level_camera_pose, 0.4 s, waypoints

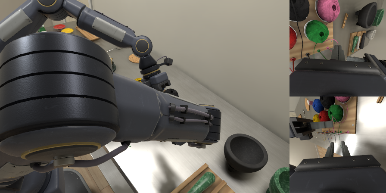R 62 480 400, -31 72 62, 44 69 -58, 24. L 85 501 481, 39 77 -51, 42 -64 -65, 1. Camera 609, 2 68 73, 100 -3 0
R516620350469572562544569442024 L521625370539577449542436435001

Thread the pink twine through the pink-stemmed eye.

R516620351469572563544569443024 L522627369540574447540433437003
